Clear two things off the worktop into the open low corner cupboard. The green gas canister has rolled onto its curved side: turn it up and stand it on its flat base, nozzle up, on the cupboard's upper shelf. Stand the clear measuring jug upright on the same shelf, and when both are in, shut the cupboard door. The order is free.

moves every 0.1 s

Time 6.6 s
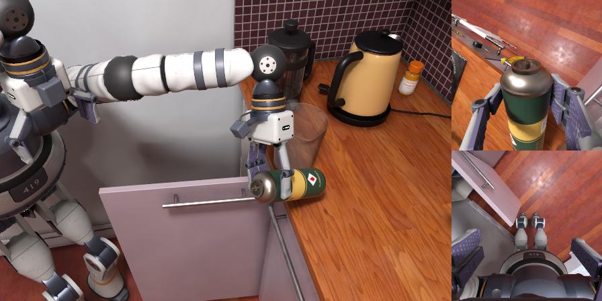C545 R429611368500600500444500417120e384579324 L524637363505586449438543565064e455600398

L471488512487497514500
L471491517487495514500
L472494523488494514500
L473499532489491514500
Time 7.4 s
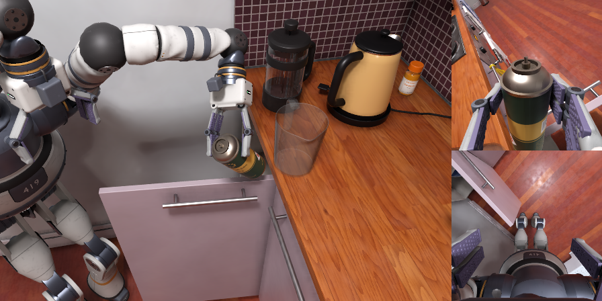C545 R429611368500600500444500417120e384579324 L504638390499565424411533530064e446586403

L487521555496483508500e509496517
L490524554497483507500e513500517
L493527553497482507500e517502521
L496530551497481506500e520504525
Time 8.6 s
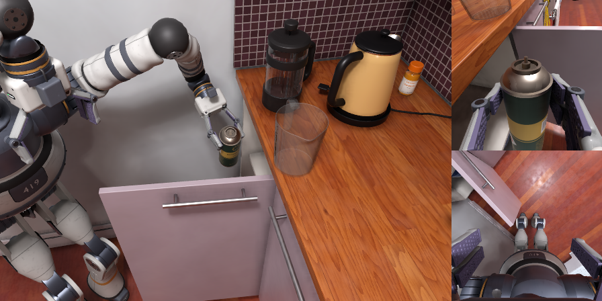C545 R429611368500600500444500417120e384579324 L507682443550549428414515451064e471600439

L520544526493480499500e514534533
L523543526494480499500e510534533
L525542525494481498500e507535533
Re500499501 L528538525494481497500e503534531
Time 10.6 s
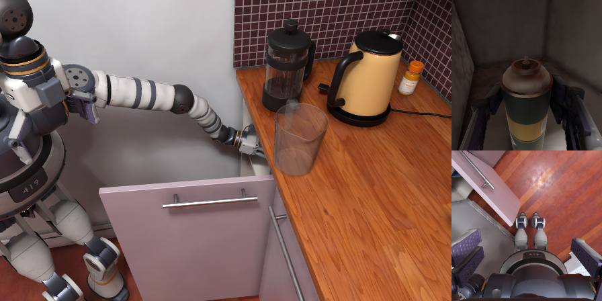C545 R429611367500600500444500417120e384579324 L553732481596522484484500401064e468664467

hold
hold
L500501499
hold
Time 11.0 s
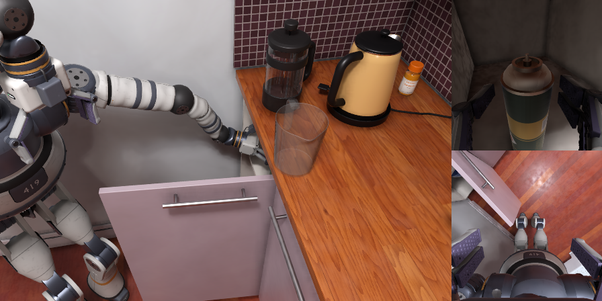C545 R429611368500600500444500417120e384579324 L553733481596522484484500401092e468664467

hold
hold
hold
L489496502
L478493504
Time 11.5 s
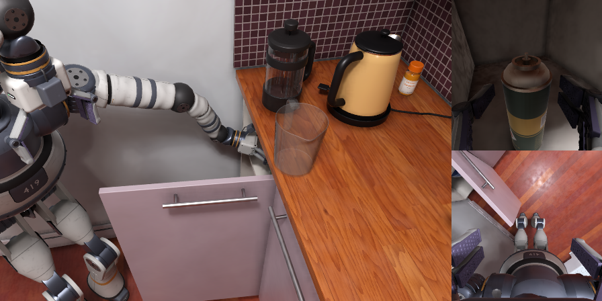C545 R429611368500600500444500417120e384579324 L551732481596522485484500401092e469663467

L470490505
L468490504
L466488502
L466485498499502499500e497475515
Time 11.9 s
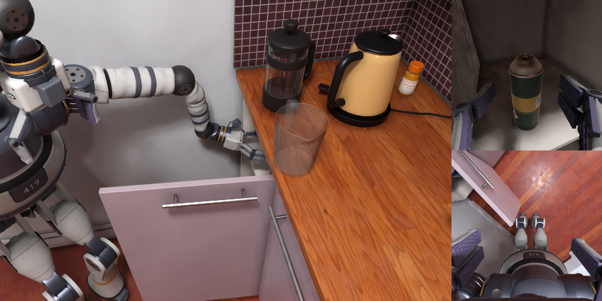C545 R429611368500600500444500417120e384579324 L537728482596523485484500401092e469652474

L466478487499504499500e497471515
L467470477499506498500e497466513
L469465469499508498500e499464508
L471462467499509498500e502464500
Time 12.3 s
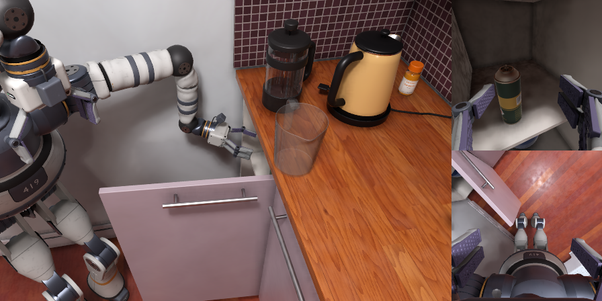C545 R429611368500600500444500417120e384579324 L524716473595522477476500403092e468638479

L472460469499510498500e505465491
L473457472498511498500e507465484
L473455476498511498500e507465480
L473454479499511498460
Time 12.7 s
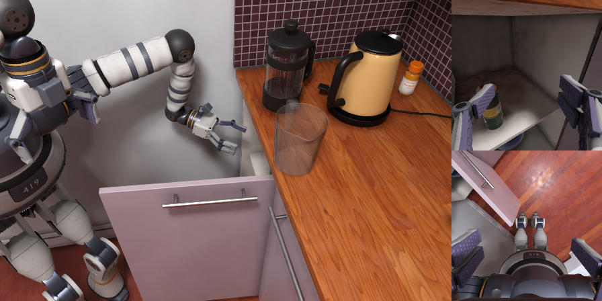C545 R429611368500600500444500417120e384579324 L512699463591521464463498407092e471623472

L476450480499511498460
L479450482499511499460
L485448483499510499500e497462469
L491447483499509499500e493461466
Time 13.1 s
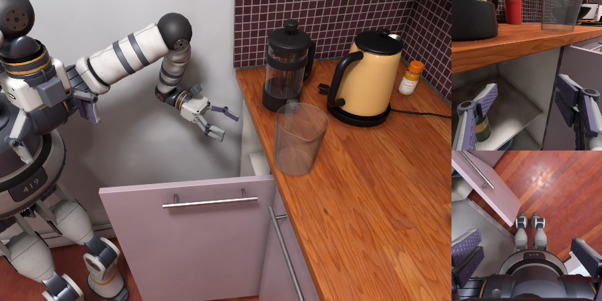C545 R429612368500600500444500417120e384579324 L504678456585521451451498413075e471607461

L504448481500506499460e488459462
L518452480501503499467e483459460
L531458479502498500500e480463455
L538465479503493501500e483475441
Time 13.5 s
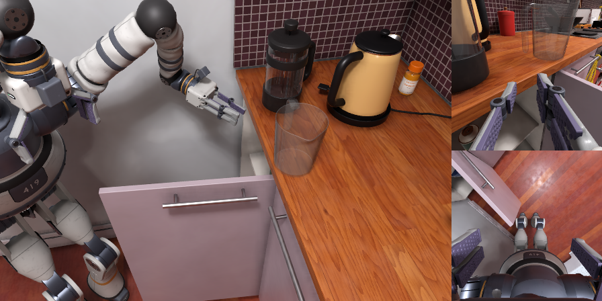C545 R429611368500600500444500417120e384579324 L512660447584523451449499414030e464590444

L539472478503488503500e483487428
L536478478503485505500e477491428
L529482480503482506500e470494433
L521484482502481507500e465498437
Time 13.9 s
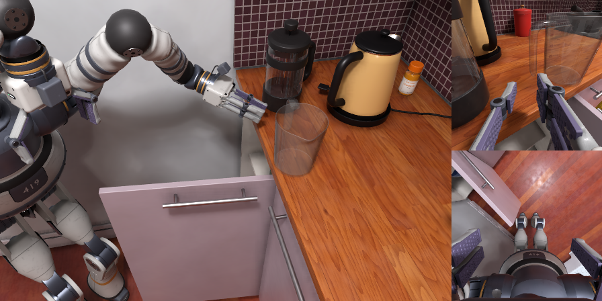C545 R429611368500600500444500417120e384579324 L526651439590531470468500405030e455586416

L514487482502481507500e462500445
L511487481502482507500e460499455
L508486481501486506500
L505487482501490504500e469494482
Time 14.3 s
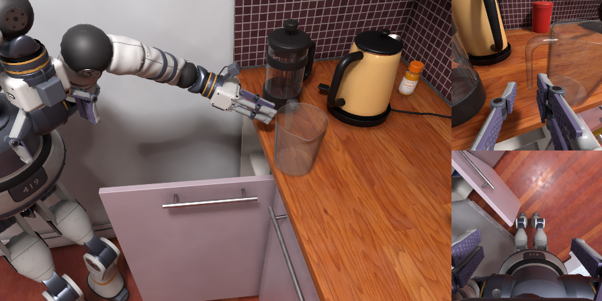C545 R429611368500600500444500417120e384579324 L530646431591540490489500401030e440585398

L502493488501494502500
hold
hold
hold
hold
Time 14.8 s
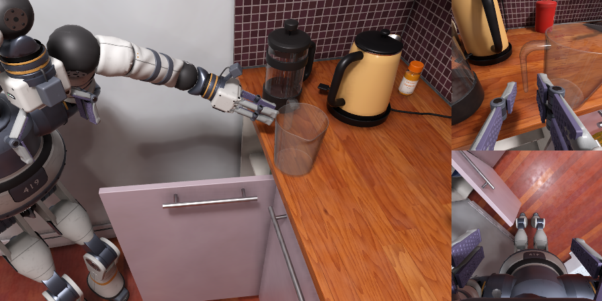C545 R429611368500600500444500417120e384579324 L530644429591541494493500400030e435584396

L513503500500499504500
L525506501500497508500
L529508501
L524508500
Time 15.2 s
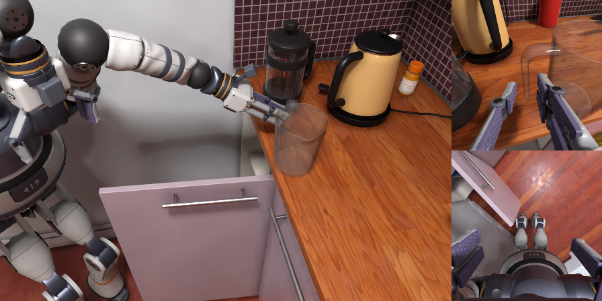C545 R429611368500600500444500417120e384579324 L538646429588547496496500400030e440583400

L519509499
L515508499500500500500
L509505499
hold
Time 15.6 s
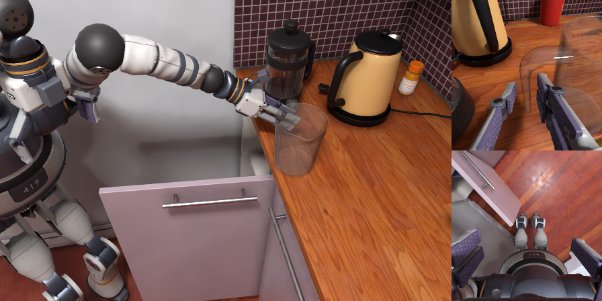C545 R429611368500600500444500417120e384579324 L545649429588548496496500400030e445586401

hold
L500500500500500500470
hold
hold
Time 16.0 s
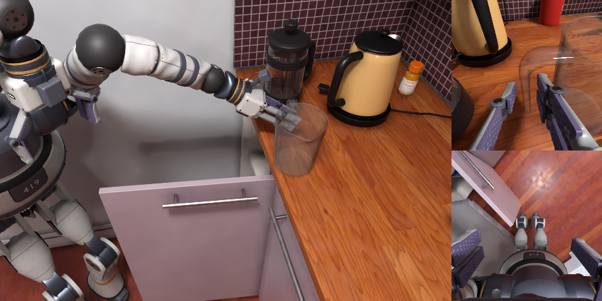C545 R429611368500600500444500417120e384579324 L545649429588547496496500400028e445586401

hold
hold
hold
L498500501
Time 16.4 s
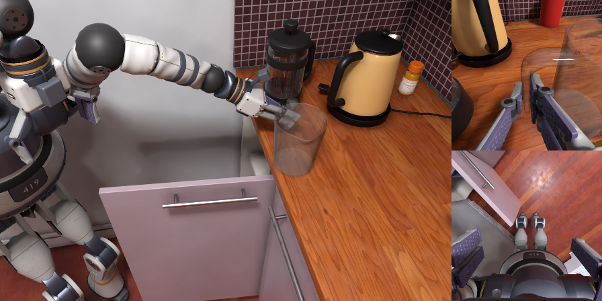C545 R429611368500600500444500417120e384579324 L545649429588547496496498400009e445586402

L495492501
L492481502
L490472502
L489472503
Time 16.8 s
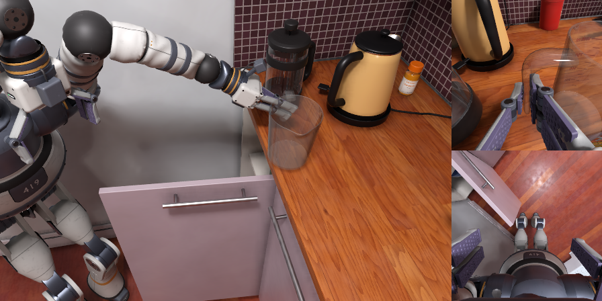C545 R429611368500600500444500417120e384579324 L541641430588548496496501400009e440581404

L493482502
L498493501
hold
hold
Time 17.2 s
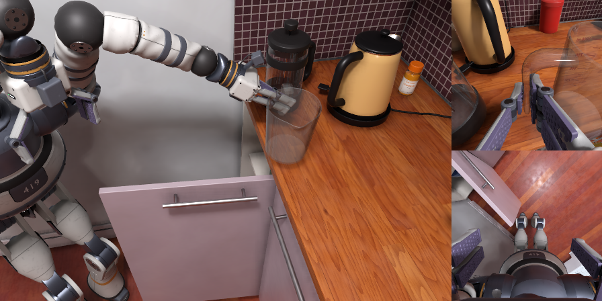C545 R429611368500600500444500417120e384579324 L540638430588548496496500400009e437578406

hold
L488501510499505500500e499498503
L475504520499509500500e501497505
L464507530499513500500e507499508
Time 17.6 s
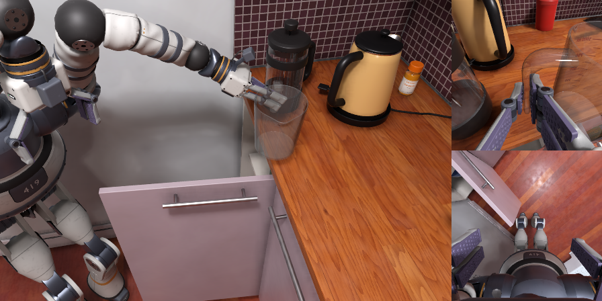C545 R429611368500600500444500417120e384579324 L534639435587547488487500401009e437577407

L461510534499514500500e516503511
L460517535499514501500e523504521
L462521534500513501500e525500536
L466529533500512500500e528501547
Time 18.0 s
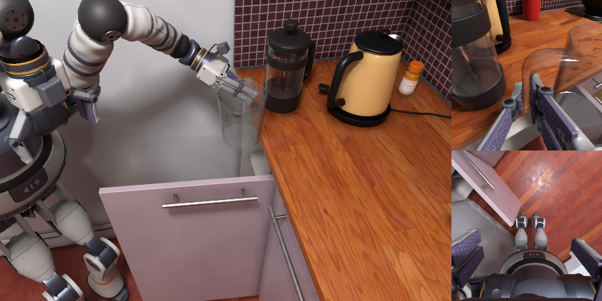C545 R429611368500600500444500417120e384579324 L518646449583547472468500405009e444577416

L471537531499510500500e532507552
L477545528499507501500e535517551
L483548524499504501500e534524548
L488552520e532531544
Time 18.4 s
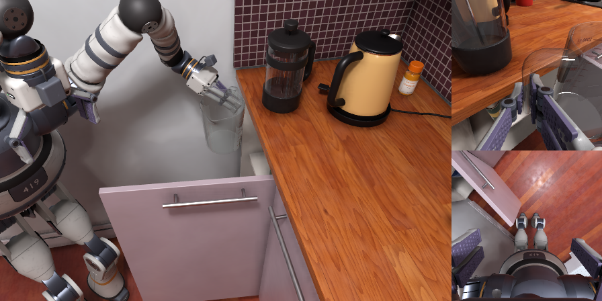C545 R429611368500600500444500417120e384579324 L510664460580547464459499409009e458583436

L492555517e529536541
L497555513e525539536
L502554510
L507555507500497501500
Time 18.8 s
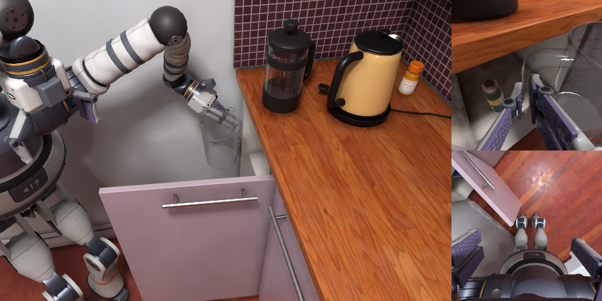C545 R429611368500600500444500417120e384579324 L510687465581547464460499409009e469599451

L511554504499496501500
L515553500499495501500
L520551497499495501500e510539513
L525548494500494502500e509536507
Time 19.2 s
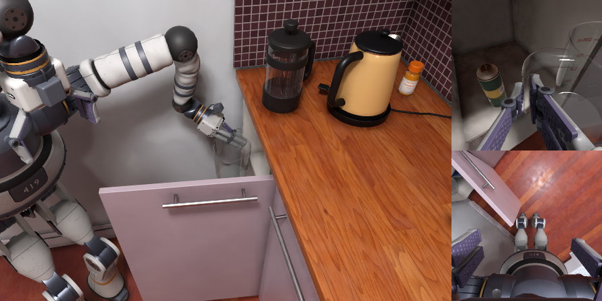C545 R429611368500600500444500417120e384579324 L517709465583547470466499406009e474616461

L500500500500500500500
hold
hold
hold
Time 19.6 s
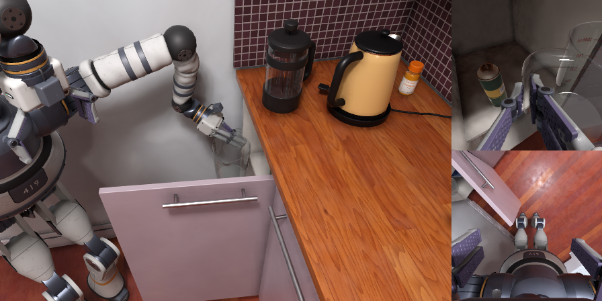C545 R429611368500600500444500417120e384579324 L515706465583547469466499406009e473616462

hold
R500500499 L501501499499500500500
R498500494 L507511497499498500500
R499502488 L515524496499497501500
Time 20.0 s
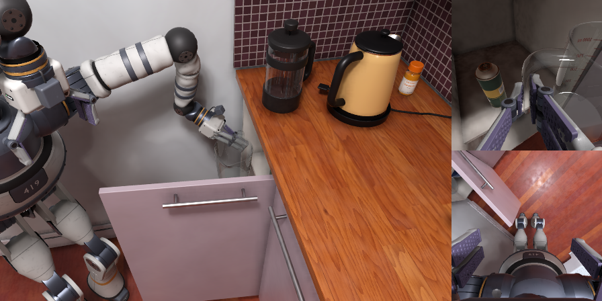C545 R429612366500600500444500417120e384580324 L518710465584546470467499406009e474617463

R499503477 L524533494499495502500
R498504468 L530536492499494502500e506530497
R497504460 L536536490500493502500e507532491
R497505457 L539533489500494502500e507531485
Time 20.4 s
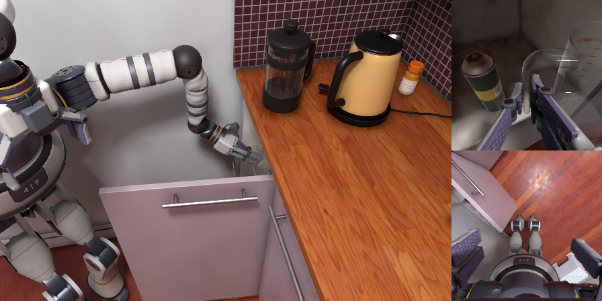C545 R428613353500600501444501417120e380581315 L531724461585547477475498403009e476629462

R497506458 L542528490500494502500
R497505463 L545523490499494501500
R498503472 L547520490499494501500
R499502481e497506490 L547519491499494501500
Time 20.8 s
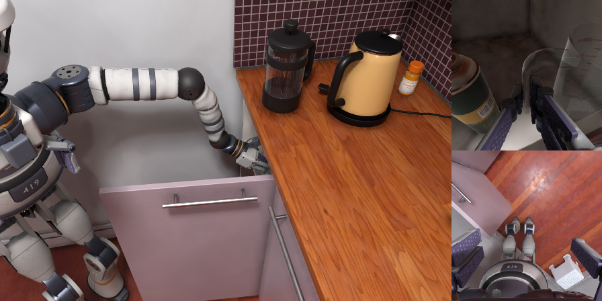C545 R427615339500600501444501417120e375585306 L550734458586548484483498401009e478642456

R500501491 L543517493500495501500
L536517494500496501500
L523519496
L512520497499499500500
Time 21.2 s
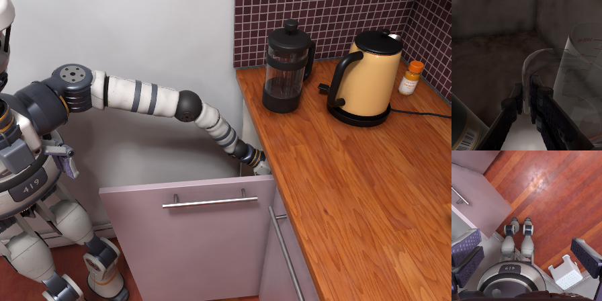C545 R427615338500600500444500417120e375586304 L563742456587549489488498401009e475657450

L504518497
L501515498
L499511498
L499509500500500500521
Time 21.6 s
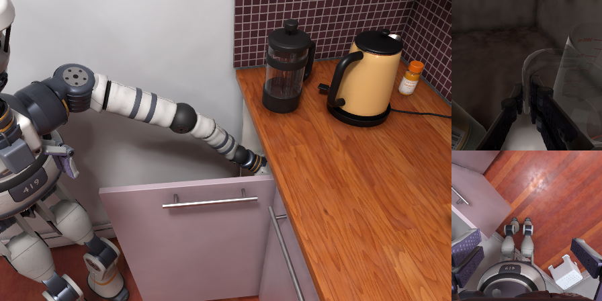C545 R427615338500600500444500417120e375586304 L563747455587548488488497401009e471668450

hold
hold
R500500500 L499503499
hold
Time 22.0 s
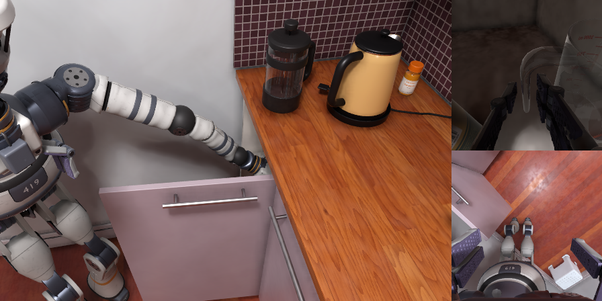C545 R427615338500600500444500417120e375586304 L563748455587548488488497401030e470670450

hold
hold
hold
L492494501
L482487503e517461508
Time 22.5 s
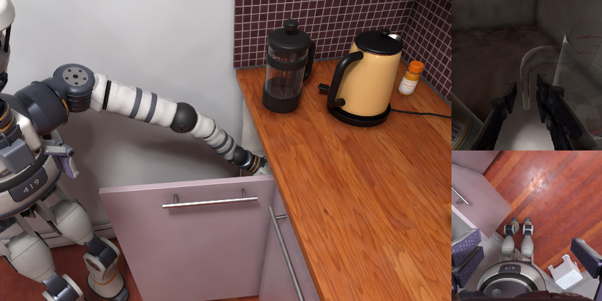C545 R427615338500600500444500417120e375586304 L561747456587548489488498401030e471668450

L474482503e517454512
L471482502e511457514
L469482501500502503500e508459514
L468483498501504507500
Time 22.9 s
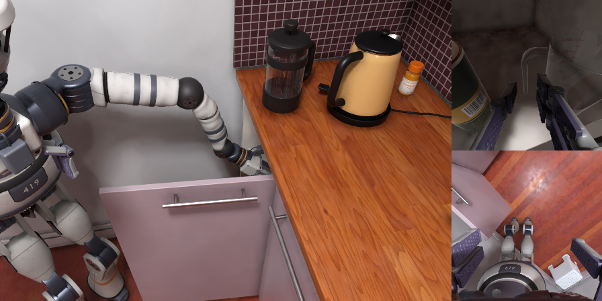C545 R427615338500600500444500417120e375586304 L549739457585551488487498401030e477650455

L469485493501506511500
L472489489502507515500
L475491487502508517500
L476491486503509518500
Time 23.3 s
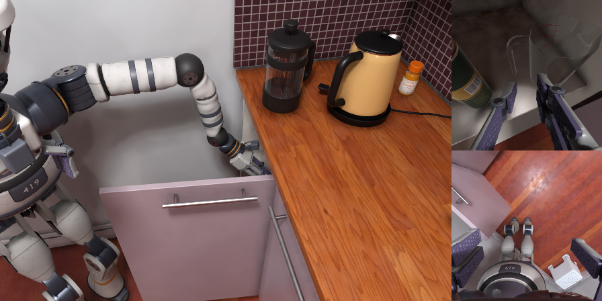C545 R427615338500600500444500417120e375586305 L537735452572567482478497402030e477633458

L476491485504508519500
L476489485505507518500
L476487484505507518500
L476485484506506518470
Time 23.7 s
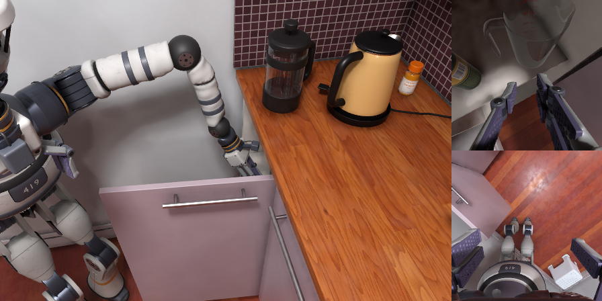C545 R427615338500600500444500417120e375586305 L528730446551584480469497405030e476620457

L475482483508505519500
L474479482509505518500
L473476481510505517500
L471472480511504517500
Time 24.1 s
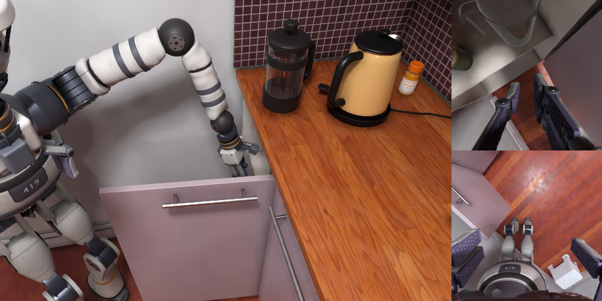C545 R427615338500600500444500417120e375586305 L517721438529595490463501407010e473607453

L471468479512503516500
L470465477513503516500
L470462477513502515500
L469459476513502514500e483472474
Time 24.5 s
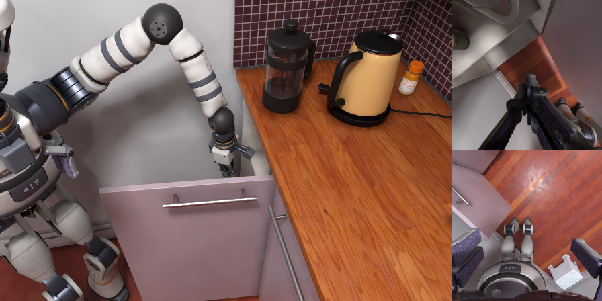C545 R427615338500600500444500417120e375586305 L505706429509599506459509409000e467595444

L470457476512502512500e481473474
L470456476512502511500e480476478
L472456477511502509500e482481488
L473456477510502508500e485485495
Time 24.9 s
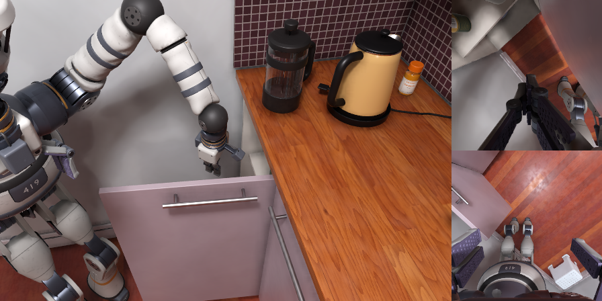C545 R427615338500600500444500417120e375586304 L493689420497598522454518413000e459584436

L472456475510501507500e489489501
L472458474509501507500e494494503
L471461472509502506500e498498501
L470464469508502505500e501501496
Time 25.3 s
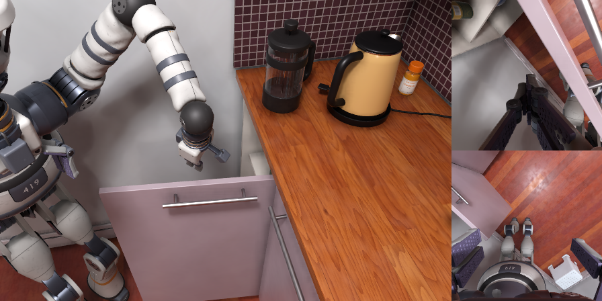C545 R427615338500600500444500417120e375586304 L481672409490594534450525417000e455580436

L467471465508502504500e504505488
L466480462508502503500e508510480
L464493459507503503500e512516473
L464504457506503502500e514522467
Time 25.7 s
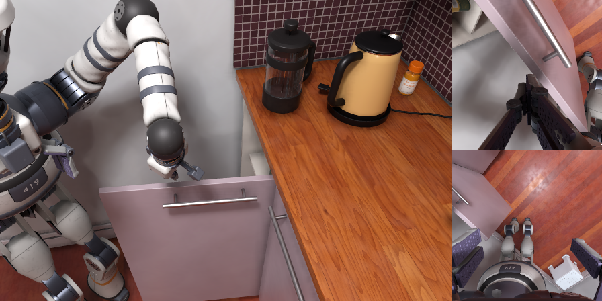C545 R427615338500600500444500417120e375586305 L467665394489589544446532422000e457583429

L466516459505502502500e515528464
L468524461504502501500e511530460
L470532466502502501500
L472536473502502501500
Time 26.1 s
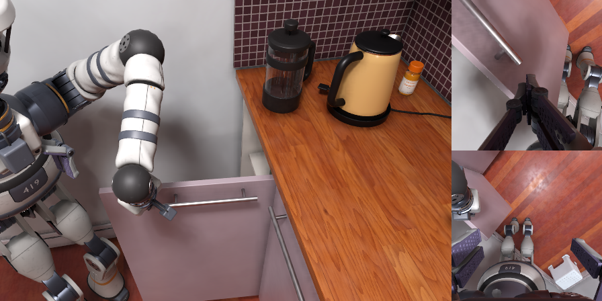C545 R427615338500600500444500417120e375586305 L454675379490586550443536426000e461594413

L478535485
L485529496500501500500
L493517501
L497506501
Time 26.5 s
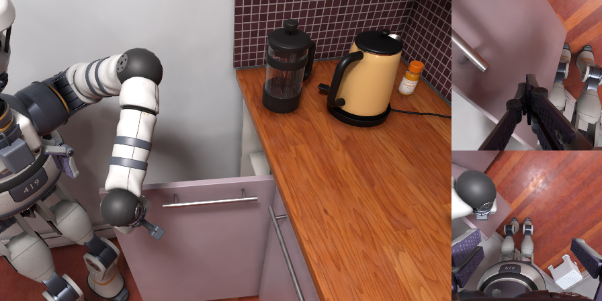C545 R427615338500600500444500417120e375586304 L449685377491586551442537427000e460600405

hold
hold
L498500508502500500500
L496501517505500500500
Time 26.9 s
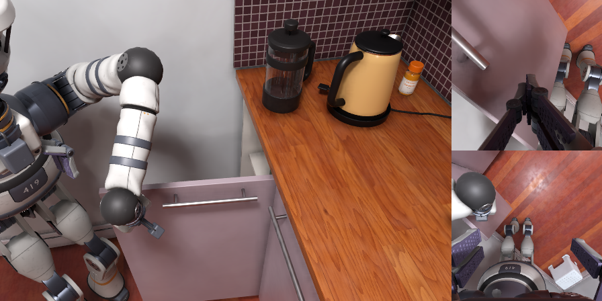C545 R427615338500600500444500417120e375586304 L448685379491585552442538428000e460600405

L496501522506501499500
L496500523506501499500
L496500524507501499500
L497500527508501499500
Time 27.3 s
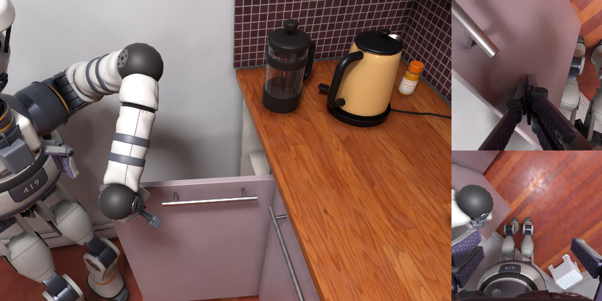C545 R427615338500600500444500417120e375586304 L447686389493580560442546432000e460598407

L498501534509501499500
L499500540510502499500
L501501547512502498500
L504501551513503497500
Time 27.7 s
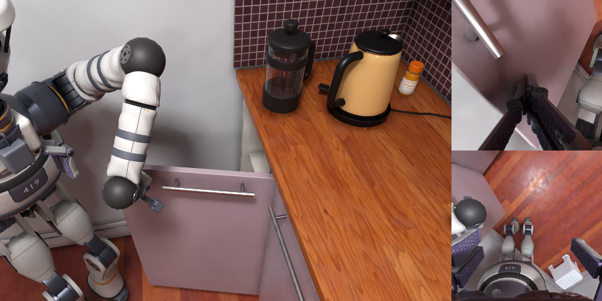C545 R427615338500600500444500417120e375586304 L447686406497570571442556441000e461597410

L507500553513504497500
L510500552512504497500
L514500552512504496500
L517501552512505496500
